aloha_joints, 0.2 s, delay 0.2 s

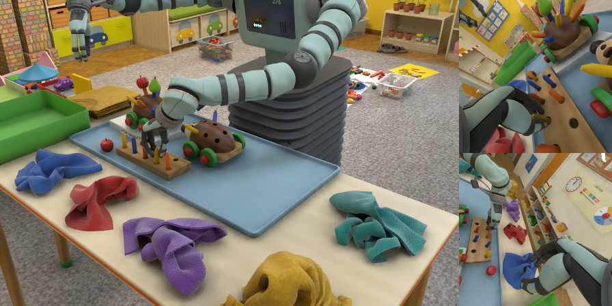R joints 77 56 -37 79 108 -90 22, 638 -216 266, -1 0 -100, 77 64 0, 32, tips 13 17 105, 20 61 105, 5 62 106. L joints 75 26 -52 52 110 -71 -28, 633 37 59, 0 -1 -100, -25 97 -1, 7, tips 13 -29 105, 20 -48 105, 6 -49 106. Torso joints 192. Base. Camera 1284 852 609, -66 -58 -47, -65 76 -1
[1.306, 0.456, -0.902, 0.899, 1.915, -1.245, -0.496, 0.09, 0.013, -0.029, 0.105, 0.020, -0.048, 0.105, 0.006, -0.049, 0.106, 1.342, 0.978, -0.640, 1.384, 1.880, -1.577, 0.379, 0.39, 0.013, 0.017, 0.105, 0.020, 0.061, 0.105, 0.005, 0.062, 0.106, 0.192, 0.000, 0.000, 0.000]

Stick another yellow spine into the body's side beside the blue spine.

[1.311, 0.463, -0.902, 0.910, 1.918, -1.253, -0.483, 0.00, 0.013, -0.033, 0.103, 0.019, -0.045, 0.105, 0.005, -0.047, 0.104, 1.342, 0.979, -0.639, 1.385, 1.880, -1.577, 0.379, 0.39, 0.013, 0.017, 0.105, 0.020, 0.061, 0.105, 0.005, 0.062, 0.106, 0.192, 0.000, 0.000, 0.000]
